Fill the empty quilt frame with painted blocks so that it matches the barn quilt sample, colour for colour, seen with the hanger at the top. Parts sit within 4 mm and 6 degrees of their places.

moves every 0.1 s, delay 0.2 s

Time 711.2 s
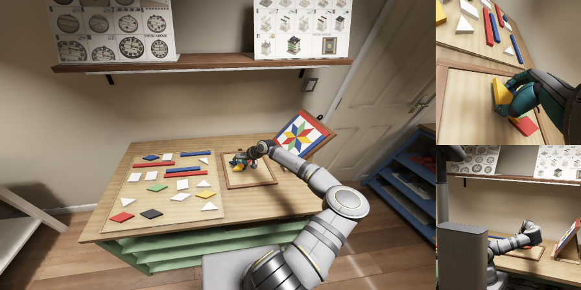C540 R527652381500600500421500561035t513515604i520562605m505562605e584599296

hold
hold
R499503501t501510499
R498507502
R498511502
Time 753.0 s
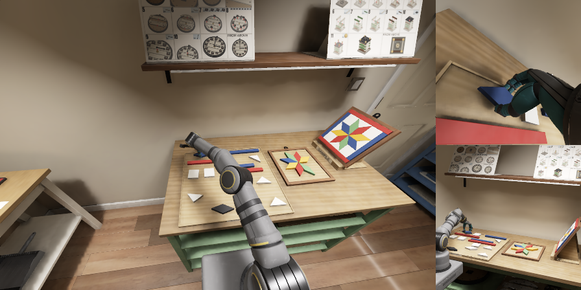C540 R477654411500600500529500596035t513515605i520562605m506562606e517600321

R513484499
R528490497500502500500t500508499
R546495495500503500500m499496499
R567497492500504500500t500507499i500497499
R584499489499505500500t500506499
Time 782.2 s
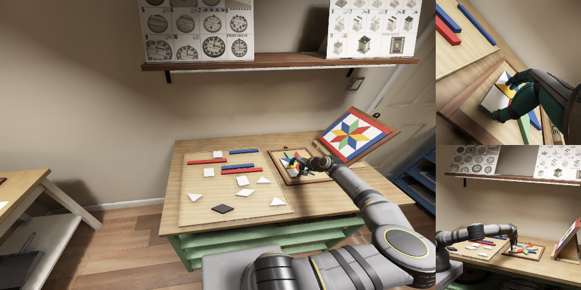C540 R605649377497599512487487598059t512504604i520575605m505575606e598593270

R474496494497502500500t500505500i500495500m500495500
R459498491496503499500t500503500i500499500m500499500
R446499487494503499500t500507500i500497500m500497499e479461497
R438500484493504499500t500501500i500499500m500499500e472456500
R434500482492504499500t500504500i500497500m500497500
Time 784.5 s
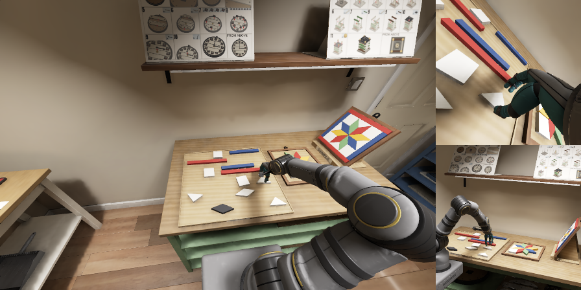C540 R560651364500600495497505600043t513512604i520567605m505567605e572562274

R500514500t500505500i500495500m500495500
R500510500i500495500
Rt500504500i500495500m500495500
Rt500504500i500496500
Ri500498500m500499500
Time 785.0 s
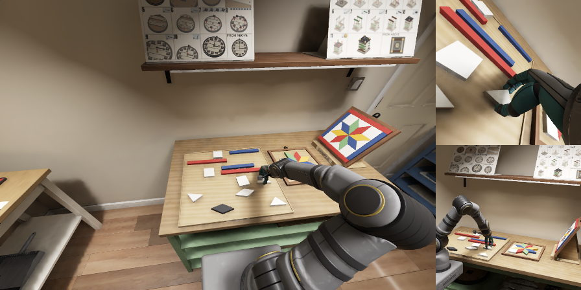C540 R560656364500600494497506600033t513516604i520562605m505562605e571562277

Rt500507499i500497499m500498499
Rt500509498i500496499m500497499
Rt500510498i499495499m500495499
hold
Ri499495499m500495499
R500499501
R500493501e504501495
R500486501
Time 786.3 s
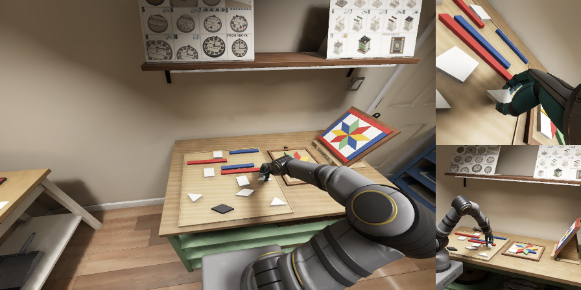C540 R561649364500600494497506600029t513519604i520560605m505560605e573562273

R543494505500498500500
R560498507500497501500
R570499509500497501500e543539492
R577501509500497500500e541544495
R580501509500497500500
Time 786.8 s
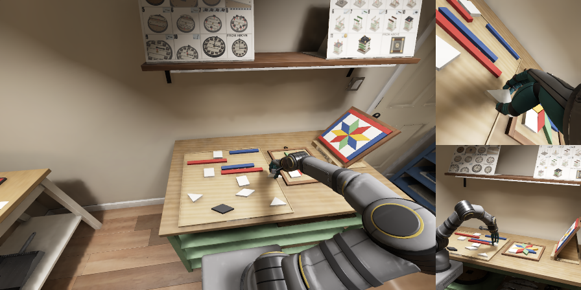C540 R575647366500600495495505600029t513519604i520560605m505560605e580567270

R581503509500496499500
R580504509500496500500
R575508508500496499500t502509498
R566510506
R550510505500498499500
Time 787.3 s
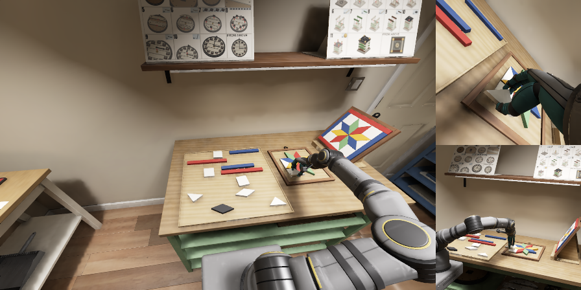C540 R606647370500600494490506599029t513519604i520560605m505560605e594584271

R535508504
R519505503
R509502501
hold
hold
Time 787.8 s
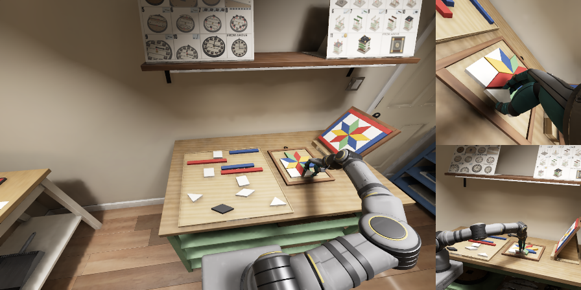C540 R623650371500600494487506599029t514519604i520560605m505560605e597595277

Rt500508498
hold
hold
R499503500501498499500
R498506499501497499500
R498510498501497499500
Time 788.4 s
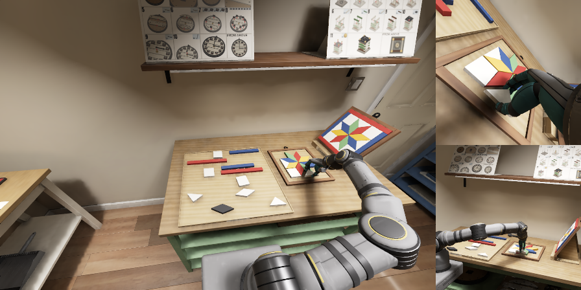C540 R623651371501600495487505599029t514518604i520560605m505560605e598595277

R498512499
R499511500
R500508500500499500500e503508500
R500505500
Rt499506499i499496499m500496499
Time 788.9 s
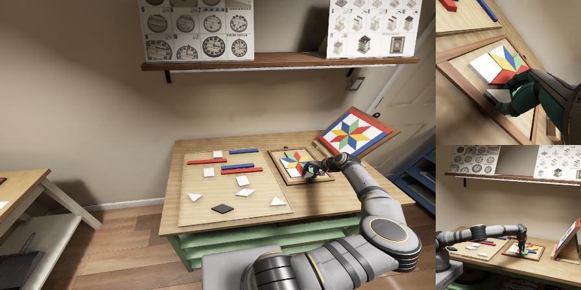C540 R623655371502600496484505599029t514518604i520560605m505560605e598597276

Rt500502500i500499500m500499500
Rt500499500i500501500m500501500
Ri500502500m500502500
Rt500498500i500502500m500502500
Ri500502500m500502500
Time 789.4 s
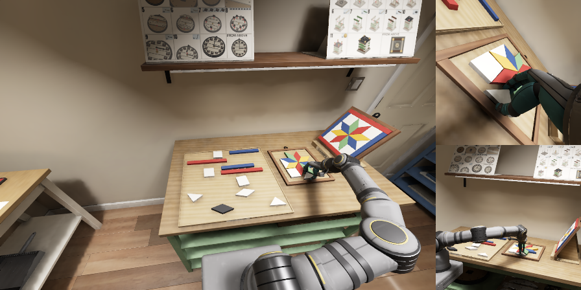C540 R623655371502600496484505599031t513517604i520561605m505561605e599599276

Ri500502500m500502500
hold
R500500500501500500500
R500499500506500501500
R500497498513500502500
R500496498517500502500
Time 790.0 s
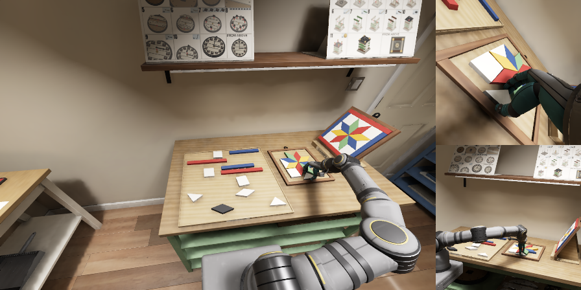C540 R623655371502600496484504599036t513515604i520564605m505564605e599599275

R499496498518500502500t500499500i500501500
R499497503513500502500
R499498508m501501500
R498499512
R497499514
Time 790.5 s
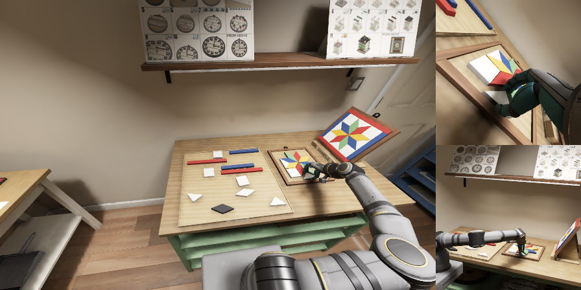C540 R623654371499599514484486598037t513515604i520564605m505564605e601602267

R498500512t500499500
R498499510
R499499506
R499498502
hold
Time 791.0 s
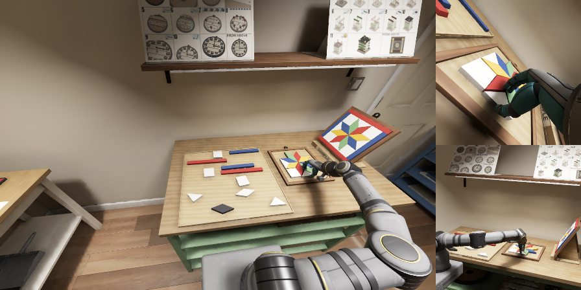C540 R622654375498599517484483597038t513514604i520565605m506565605e601603270

hold
hold
hold
R500493501
R500486501
R500480501500501500500
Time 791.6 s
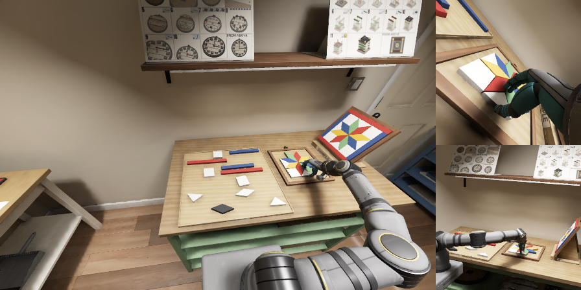C540 R622654376499599517484483597038t513514604i520565605m506565605e601603271

R500480501500502500500t500497500i500503500m500503500
R500485501500504500500t500492500i500508500m500508500
R499491501500507500500
R499496502499514500500
R497499502498524500500e488465499
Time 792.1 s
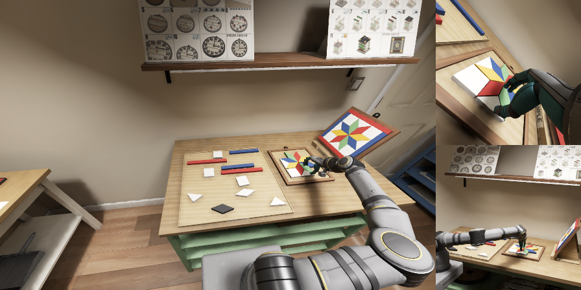C540 R622648376499599517486483598044t513511604i520568605m506568605e600600271

R496500499497535500500
R493502495496544500500
R490502486496551501500
R488499478497556502500
R484493469498559502500
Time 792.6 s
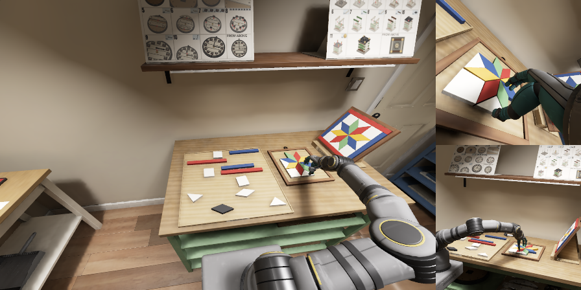C540 R618650376504599513520487597054t513506604i520572605m506573605e590586272

R479489462499561501500e422458523
R471489457500561501500
R462493452500561501500
R451496450499561502500
R441498448499560503500
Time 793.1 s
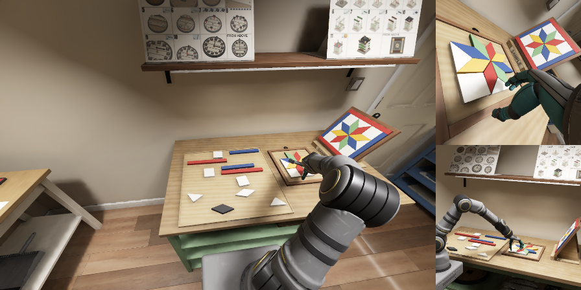C540 R610650364506600504582493557054t513506604i520572605m506573605e559563285

R432500449498559504500
R428501451498556504500
R430503458498549504500
R436504466499541503500
R450506476499530503500
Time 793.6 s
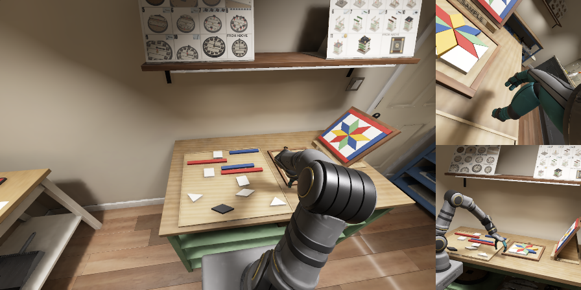C540 R589647343503600501597498474054t513506604i520572605m506573605e549555283

R465505485498521502500
R480504492
hold
R496501499499502501500
hold
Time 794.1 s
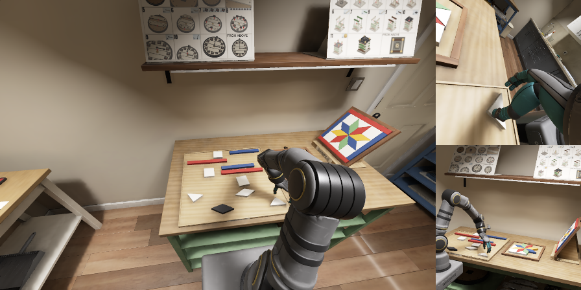C540 R573648335501600500582500443054t513506604i520572605m506573605e547556284

hold
hold
hold
R500508502
R500515503
R500519503
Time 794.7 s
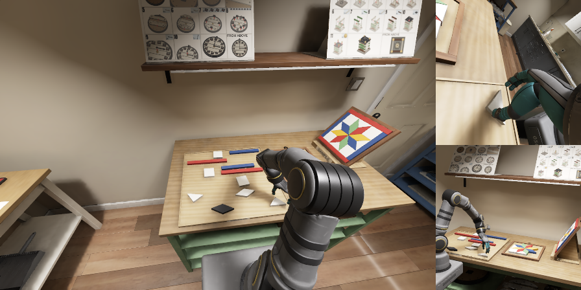C540 R572648335500600500582500442054t513506604i520572605m506573605e547556284

R500518502t500504500i500497500m500497500
R500514501t500506500i500494500m500495500e507504507
R500510500t500506500m500495500
Rt500505500i500495500m500495500
Rt500502500i500499500m500499500
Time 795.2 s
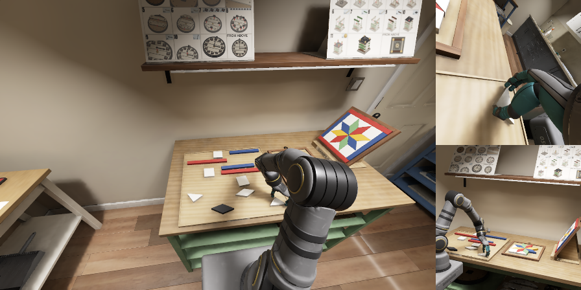C540 R572655335500600499582500442046t513510604i520569605m506569605e548558288

Rt500507500i499498500m500498500
Rt500509499i499497500m500497499
Rm500496499
Rt500510499i500496500m500493499
Ri500496499
Rm500492499
Rm500493499
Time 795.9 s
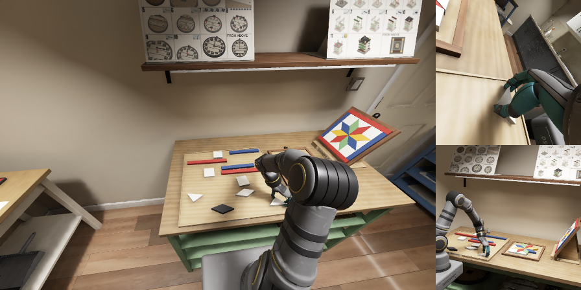C540 R569658335500600500581500442040t513514604i520564605m505568605e546560289

Rt500507499i499499500m500495499
Rt500505499i499501500m500496499
R501500500t500504500
hold
Rt500506499i500499500m501494499
Rt500508499
hold
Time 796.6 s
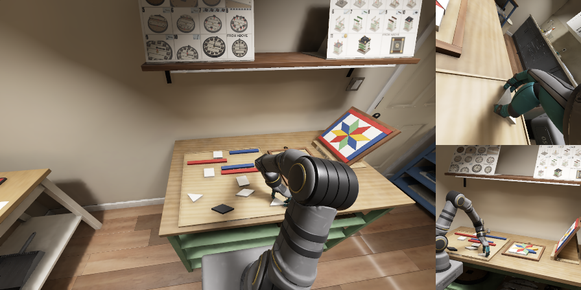C540 R569658335500600500581500442040t513513604i520564605m505568605e546560289

hold
R501494501t499506499m500495499
R500488501
R500481501
R500478500t500504500i499500501m501496500
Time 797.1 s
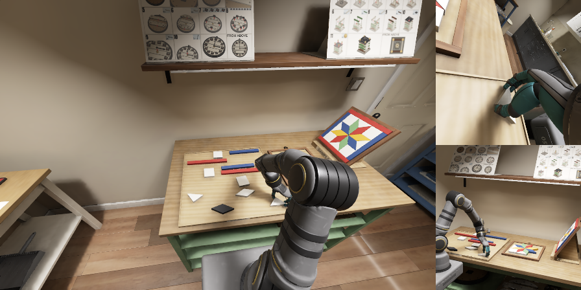C540 R569656335500600500581500442039t513514604i521563605m505568605e545559288

R500480500m501495500
R501484500i499500500
R501490500m501496499
hold
Rt500503500i499501500
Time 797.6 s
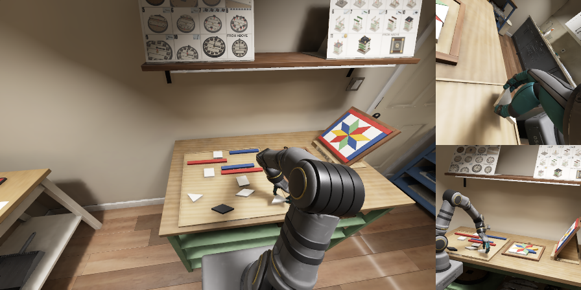C540 R569649335500600500581500442040t512513604i520563605m505568606e543557284

hold
Rt501504499
hold
hold
Rt500506500i499499500m500494499 B500493500
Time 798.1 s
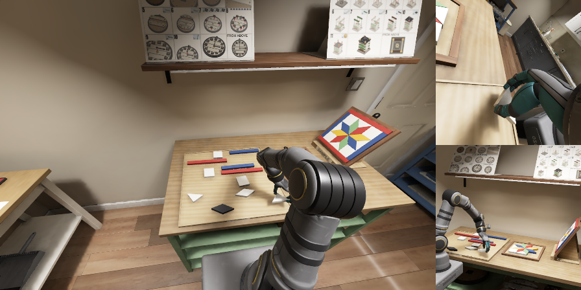C540 R569649335500600500581500442040t513513604i520564605m505568605e543557284

Rt500507500m500493499 B500480500
R502500501i499498500 B501465499
Ri500499500m501495499 B501453499
Rt500505499m501496499 B501444499
Rt500504499i500501500 B501439499
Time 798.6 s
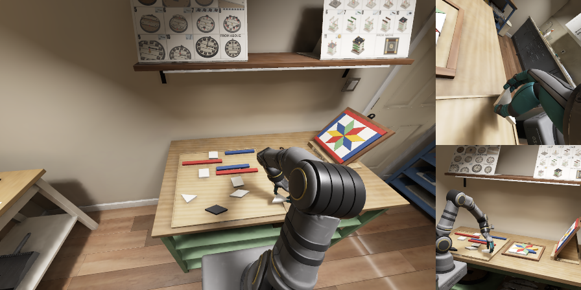C540 R572646338500600500582500443039t513513605i520563605m505568605e544555286

Rt500503500m500497500 B502438498
Rt499502500 B502441499
Rt500504500 B501449499
Ri499500500m501496499 B501460499
B500473499
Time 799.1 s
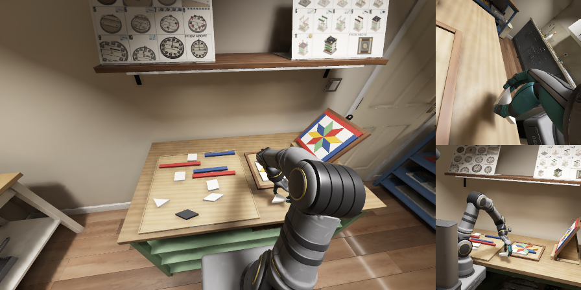C540 R576647340500600500582500442040t513513605i520564605m505568606e551555288

Rt500503500 B500487500
hold
hold
hold
hold
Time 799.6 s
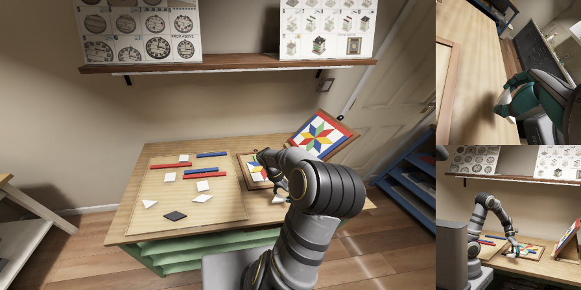C539 R571645339500600500581500442040t513513605i520564605m505568606e546553288

hold
hold
R505499506500496500500
R510499514500490500500
R521499530500479500500
R530499546500468500500i499501500
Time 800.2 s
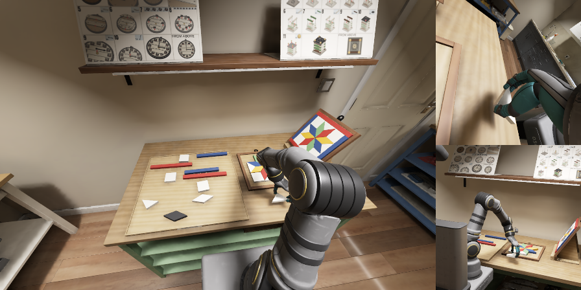C539 R572645340500600500582500443040t513513605i520564605m505568606e546553288

R537499563500456500500
R539500575500448500500
R535500582501442500500
R529500584501440499500t500504499
R521500583502439499500e529521518
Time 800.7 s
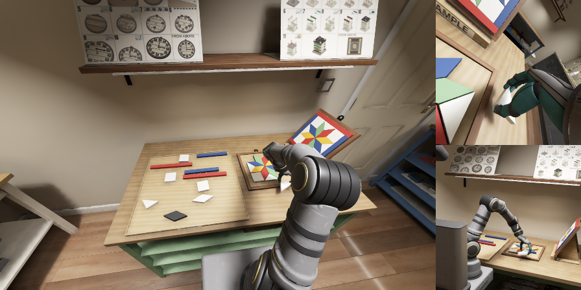C539 R584645361499600499599501489040t513513605i520564605m505568606e550556293

R514501579502440499500
R507504570502444500500t500505499i500499500m500495499
R502506559502450500500t500506500m500494499
R499507543502461500500t500507500i499498500m500493499
R499506529502473499500m501494499
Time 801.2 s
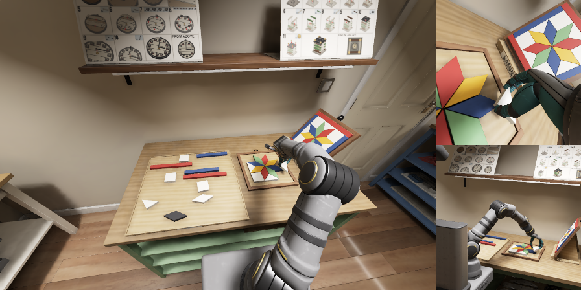C539 R590646391499600498578502563040t513514604i520564605m505568605e561565301

R499503516502484500500t500505499i499499500m501495499
Rt500504499i500501500m501496499
Rt500503500m501497500
R500500501t500503500
hold
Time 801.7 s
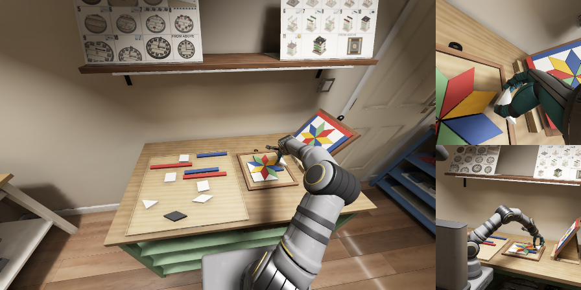C539 R590648400500600500555500584040t513513604i520564605m505568605e568572304

hold
Rt500502500
Ri499501500m500497499
hold
hold
R501504499499500499500t500504499m500496499
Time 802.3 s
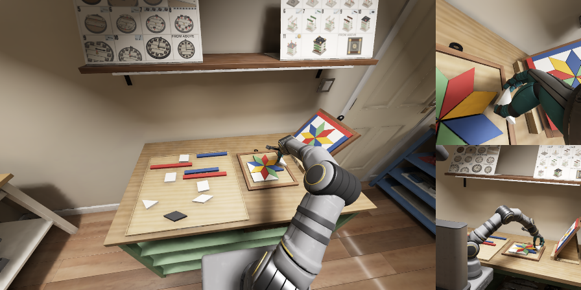C539 R590648400500600500554500584041t513513605i520564605m505568606e569573304

R501509498t500505499i499500500m501495499
R501512498i500499500
R501513498t500505499
R501511499t500506499
R500508500t500505500
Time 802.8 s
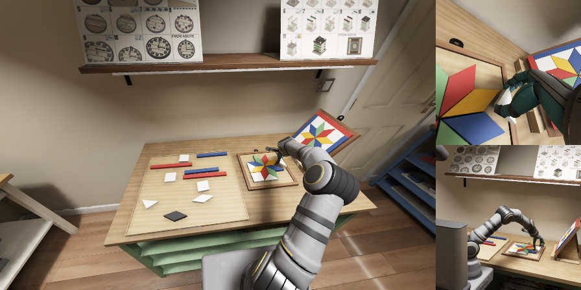C539 R590651400501600499554500584040t513513604i521564605m505568605e569573305

R500505500
Rt500504500m500497500
R500501500t500501500m500499500
Rt500500499i500501500m500501500
Rt500499500i500502500m500501500
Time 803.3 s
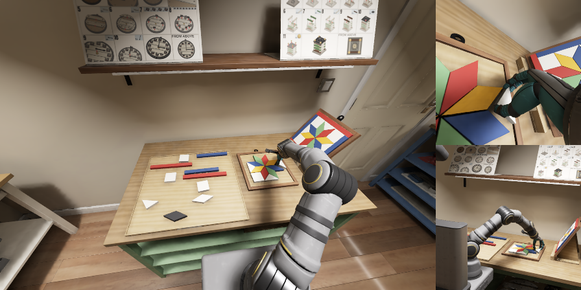C539 R590653400501600499554500584040t513513605i521564605m505568606e569574306

Rt500498500i500503500m500502500
Rt500497500i500503500m500502500
Rt500496500i500507500m500504500
Rt500496500
Ri499504500m500502500
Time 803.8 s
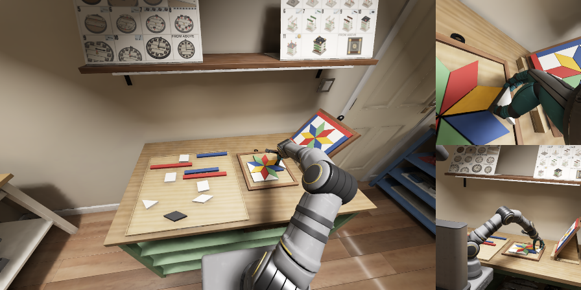C539 R590653400501600499554500584047t513510604i521568605m505572606e568574306

Ri499501500m500499500
hold
hold
R500494500t500498500i500501500
R500489500500502500500t500497500i500502500m500502500
R500488499499512501500t500496500i500504500m500503500
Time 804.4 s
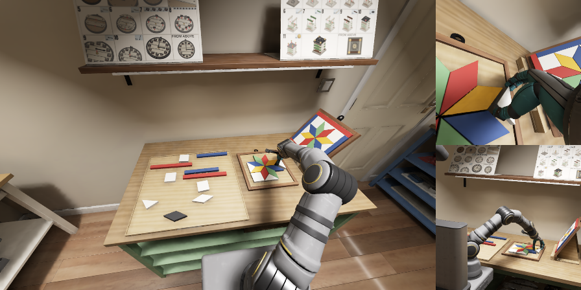C539 R590653400501600499554500584052t513508604i520572605m505572606e569574306

R499492498498526503500e488501509
R499496497497545506500e482508519
R500498496496559508500e480517527
R499498495496560507500t500499500e481522529
R498499495496551506500
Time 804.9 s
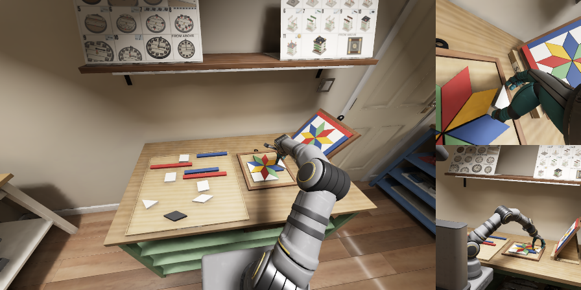C540 R588652398496600498577505564059t513504604i520576606m505575606e564576307

R498503496497534503500
R499507498
R497508499
R495506499
R493503496500501500500
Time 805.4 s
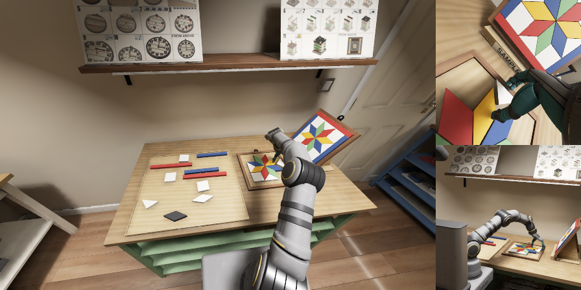C540 R588653397488599498598512514060t513503604i520576606m505575606e558583315

R491501493
R490501491
R490500491
R491500492
R493500493
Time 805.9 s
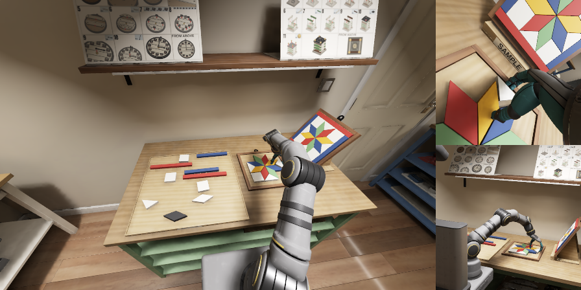C540 R585654395488599498598512513060t513503604i520576606m505575606e557582315

R496499496
R499499498
hold
hold
R500499500
R500499500
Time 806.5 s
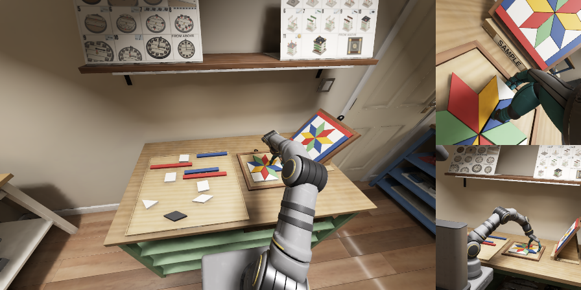C540 R583654393488599498598512513060t513503604i520576606m505575606e557579313

hold
R500498500
hold
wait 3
R500493500
R500486500
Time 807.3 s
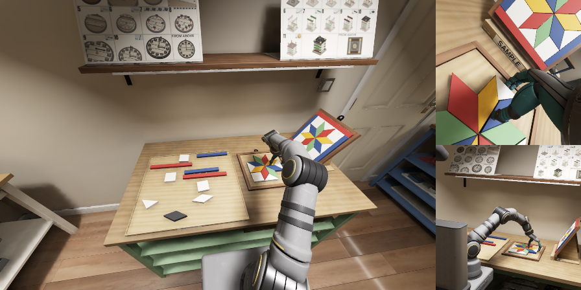C540 R583654393488599498598512513060t513503604i520576606m505575606e557579313

R499480499
R498480499t500498500i500502500m500503500
R494485498
R489491496t500498500
R474496491500499499500
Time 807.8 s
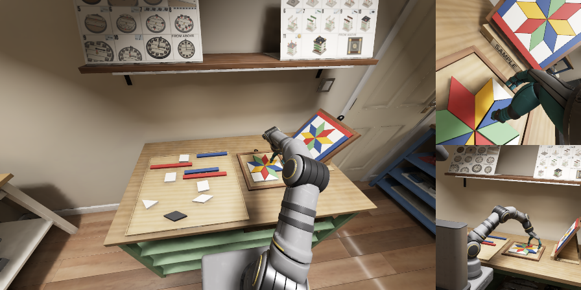C540 R583648392488599498598512513062t513502604i520577606m505577606e556577312

R457499485500498498500
R436499478e479476485
R421500472500497497500e474476484
R409500468500497497500e470477484
R402500466500497497500e467481486
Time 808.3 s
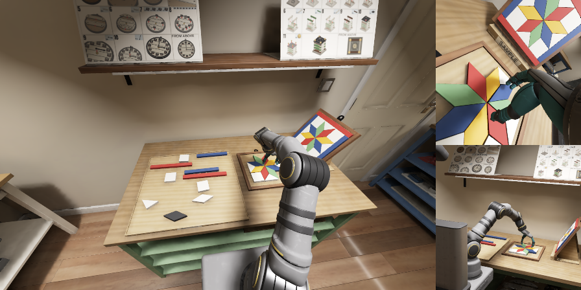C540 R568647388490599499598510515064t513501604i520578606m505578606e551571309

R398500465500497497500e465486490
R397500464500497497500e465492495
R396500464500497496500e464498499
R397500464500497496500e463504504
R399500465500497497500e462509508
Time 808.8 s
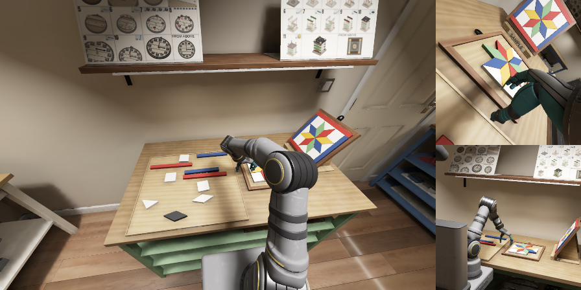C539 R532645375494600499598506519064t513501604i520578606m505578606e541562305

R403500466500497497500e461514510
R414502470500497498500
R428504475500497498500
R448505481
R466505487
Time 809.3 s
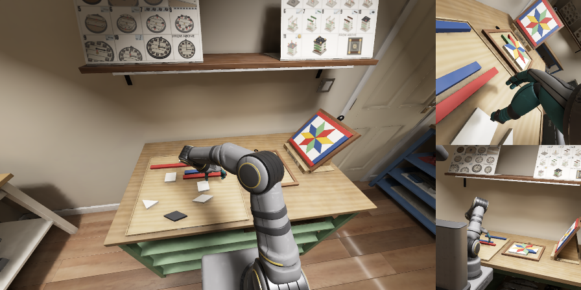C539 R494645362499600500597501523064t513501604i520578606m505578606e526565307

R482504493
hold
R498501499500500500500
hold
hold
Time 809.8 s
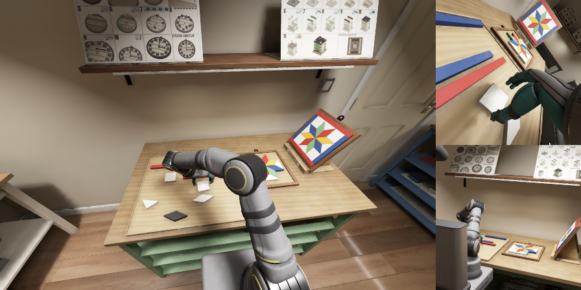C540 R481649357500600500597500524064t513501604i520578606m505578606e516572308

hold
R501499501
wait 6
R501500501
hold
hold
R501506501500499500500
R501513502
R501518502
R501518502t500503500i500498500m500498500
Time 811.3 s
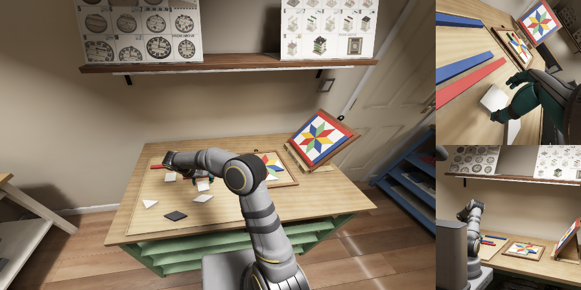C540 R481649357500600500597500525064t513501604i520578606m505578606e516572308

R501514501t500505500i500496500m500496500
R501509500t500505500i500496500
Rt500505500i500496500m500495500
Rt500504500i500496500m500495500
Rt500504500i500499500m500498499
